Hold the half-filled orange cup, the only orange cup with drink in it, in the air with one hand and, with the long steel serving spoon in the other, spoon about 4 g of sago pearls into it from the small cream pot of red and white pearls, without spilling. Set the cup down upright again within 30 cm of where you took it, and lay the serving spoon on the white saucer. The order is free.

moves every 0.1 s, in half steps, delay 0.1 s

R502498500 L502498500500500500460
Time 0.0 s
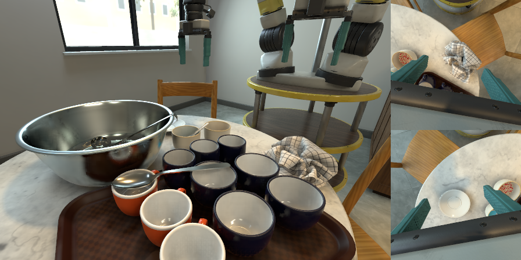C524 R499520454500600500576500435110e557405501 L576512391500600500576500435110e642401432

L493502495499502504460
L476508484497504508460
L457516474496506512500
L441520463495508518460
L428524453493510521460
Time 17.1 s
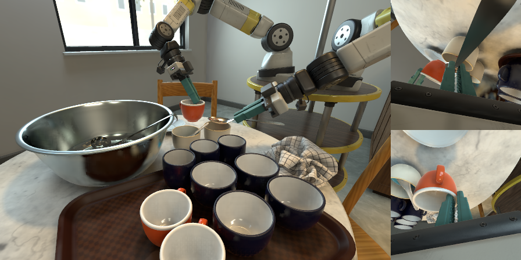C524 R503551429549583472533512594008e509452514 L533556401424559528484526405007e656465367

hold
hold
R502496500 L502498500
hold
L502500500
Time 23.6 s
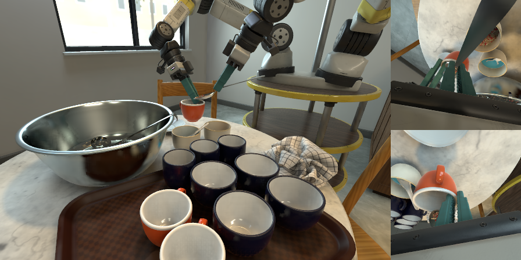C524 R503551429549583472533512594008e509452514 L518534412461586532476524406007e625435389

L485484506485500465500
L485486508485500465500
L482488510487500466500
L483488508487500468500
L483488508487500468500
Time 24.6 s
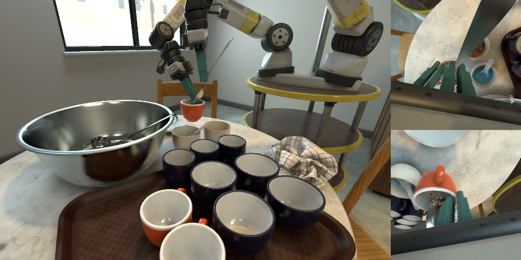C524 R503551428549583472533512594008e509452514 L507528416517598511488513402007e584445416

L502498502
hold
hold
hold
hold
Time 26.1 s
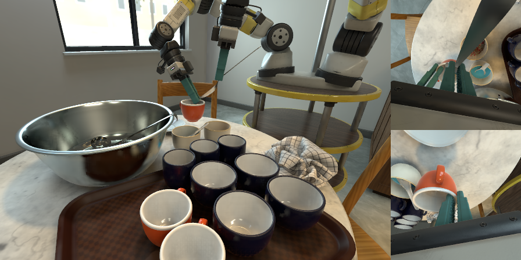C524 R503551428549582472533512594008e509452514 L521527410485597519488518402007e610428405

R503460482498510500500 L571538470506486525500e588486462
R502440472500516502500 L560538474507488523500e574496466
R501426466500520502500 L543536482507490521500e556508466
R502418462498522500500 L515530496505492519500
R502418460498522500500 L491526509503496519500
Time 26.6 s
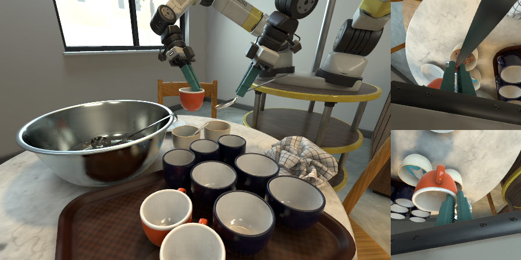C524 R503537422545583466545512589008e513444514 L536538404461590522495522403007e632424396

R500422456500522500500 L469522522504498517500
R499430451500522500500 L453520530502500514500
R497448439498522500500 L447518533502500512500
R493468426498522500500 L445518530502500512500
R492484416498522500500 L447518531502500514500
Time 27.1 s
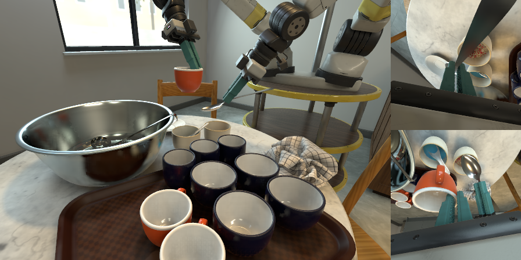C524 R502519407537582457562512577008e520434509 L524544411449583524493524403007e628431391

R491494410498522502500 L447518531502498514500
R489496407498522502500 L447516531502498514500
R489496407500524502500 L447516531504500515500
R489496407500524502500 L447518531504500515500
R489494406498522502500 L447518531502500514500
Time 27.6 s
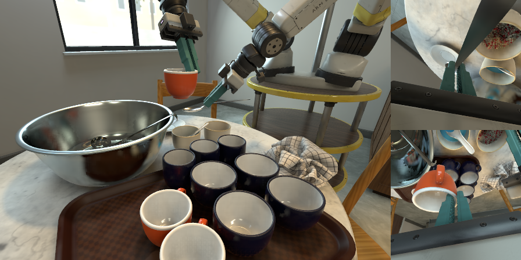C524 R499518381527583451578512562008e520437492 L508550419439575526490525404007e617439390

R489496407498522502500 L447518533502500512500
R489496407498522502500 L447518533502500512500
R489496407500522502500 L449518531502500514500
R487498407500524502500 L447516531502500514500
R489502409498524502500 L447516533502500514500
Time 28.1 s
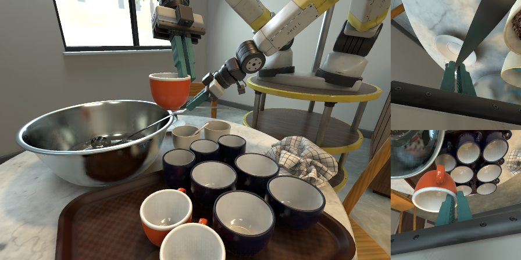C524 R496518355516583446589512544008e524443472 L493555427430566527487525404007e605451389

R488510415498522502500 L447518533502500514500
R489528424498522502500 L454524528502500512500
R490546430498524502500 L460530523503500510500
R491560438500522502500 L473536516503500508500
R490566446500522502500 L484542512
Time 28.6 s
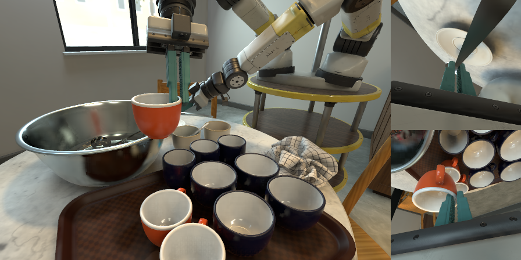C524 R493527333504582443596512524008e530456451 L479563434423557529483526405007e595465390

R484566459498520502500 L495542505
R479564475498516502500 L499536504500498502500
R475560490500514502500 L502528502
R474552500500512502500 L504520501
R477544505500508502500 L504510501
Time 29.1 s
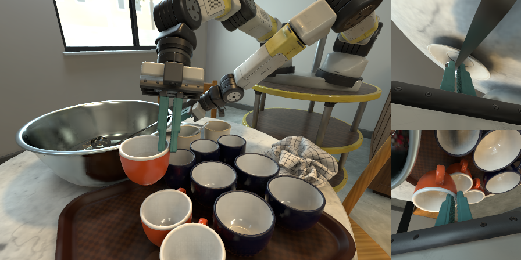C524 R487545324495582444599512508008e535474439 L477573435422556528484526405007e592476390

R481540507500508500500 L502504500
R485536508500508500500
R487534506500508502500
R491532507500510502500
R495530507500510500500
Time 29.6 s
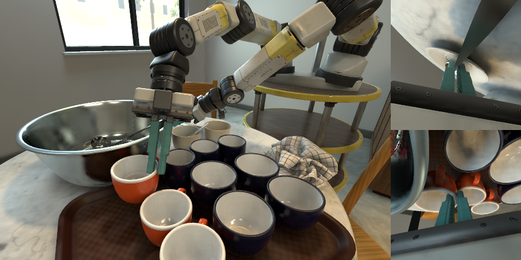C524 R482556325490582444599512500008e535484437 L478574435422556528484526405007e591478389

R497524506500508500500
R501522504502508500500
R504518503
R504510503
R501504504
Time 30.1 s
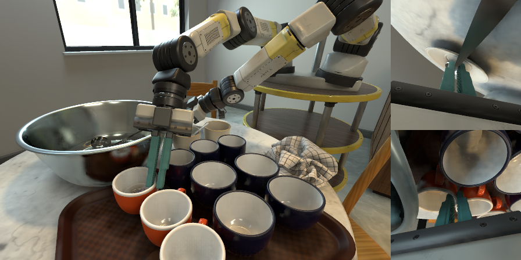C524 R481564325487583446599511494008e536489436 L478574435422556528484526405007e591478389

R503502505
hold
hold
hold
hold
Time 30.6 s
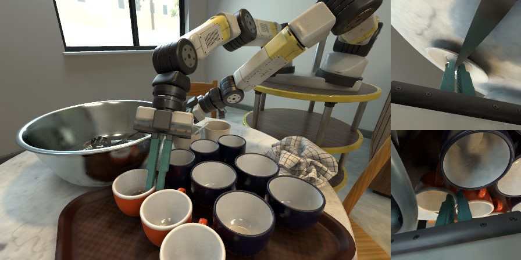C524 R481565325487583446599511494008e536490435 L478574435422556528484526405007e591478389

hold
R505494509
hold
hold
hold
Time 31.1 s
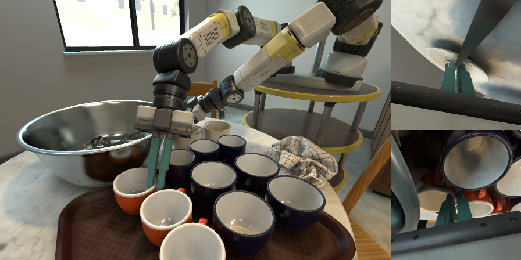C524 R481565326487583446599511494008e535488436 L478574435422556528484526405007e591478389

hold
R504498503
R504502503500500500510 L502500502500500500513
R504500503500500500507
hold
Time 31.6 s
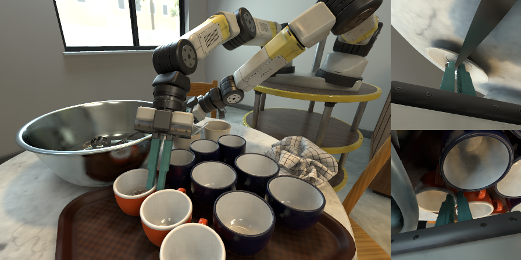C524 R481565326488583446599511494008e535489436 L478574435422556528484526405007e591478389

R503498505
L500494500
R505490509 L503486496
R508476513 L507474493
R510460516 L509456491
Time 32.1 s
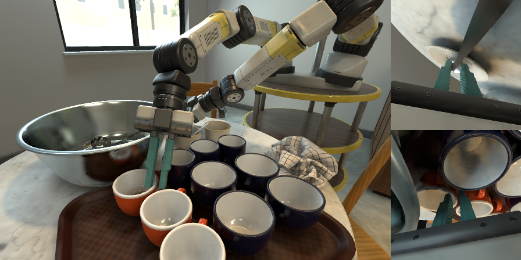C524 R481564326488583446599511494015e535487436 L478573434422556528484526405020e592477389

R510450516 L509440493
R506434511 L507424495
R503422507 L504416499500502500540
R503416505 L500424500500502500540
R503418505500500500540 L502444502500500500540
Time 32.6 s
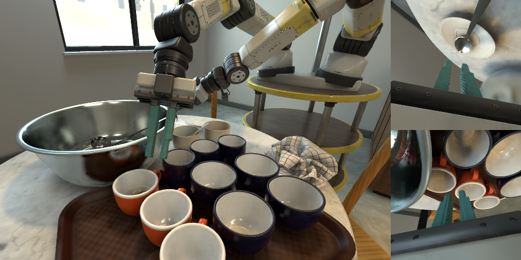C524 R482547329487583446599511494015e534472440 L479554433422556529483526405020e597463389

R504430503500500500540 L502468502500500500540
R504448503500500500540 L502488500500500500540
R504472503500500500540 L500498500500500500540
R502488502500500500540 L500498502500500500540
R502498502500500500540 L502498502500500502540
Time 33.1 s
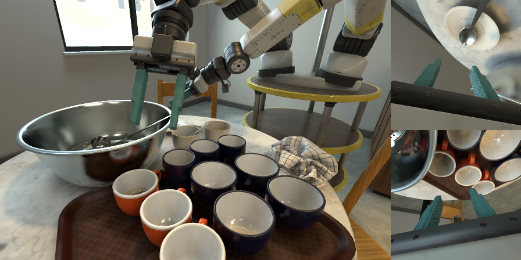C524 R482533329487583446599511494055e536465441 L479549433422556529484526405060e599457391

R504500503500500500540 L502498500500500502540
R504500503500500500540 L502498500500500500535
R504498503500500500521
hold
hold
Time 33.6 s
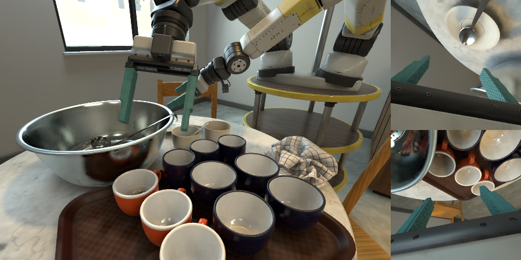C524 R482533329488583446599511494103e536465441 L479548433422556529484526405110e599457391

hold
hold
hold
hold
R502500502
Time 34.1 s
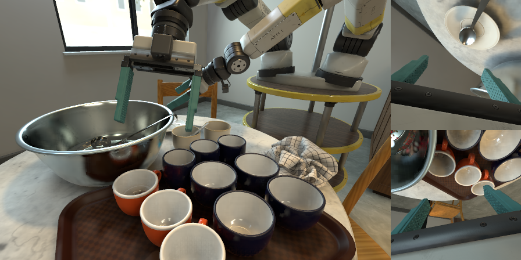C524 R482533328488583446599511494110e536465441 L479548433422556529484526405110e599457391

hold
hold
hold
hold
hold
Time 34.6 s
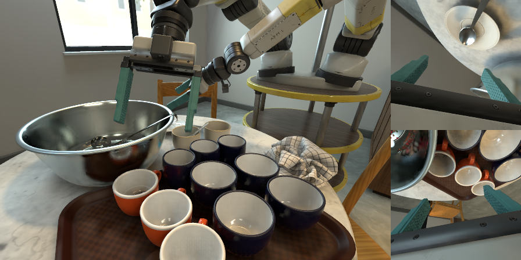C524 R482533328488583446599511494110e536466441 L479548433422556529484526405110e599457391

hold
hold
hold
hold
hold
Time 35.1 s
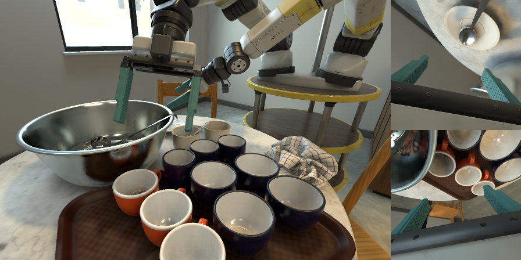C524 R482533328488583446599511494110e536466441 L479548433422556529484526405110e599457391

hold
hold
hold
hold
hold
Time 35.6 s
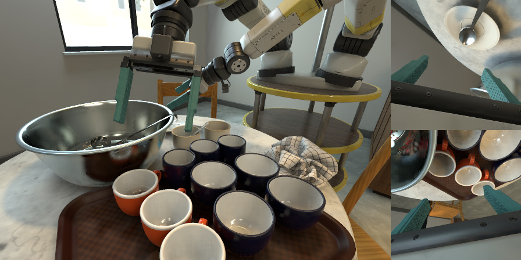C524 R482533328488583446599511494110e536466441 L479548433422556529484526405110e599457391

done
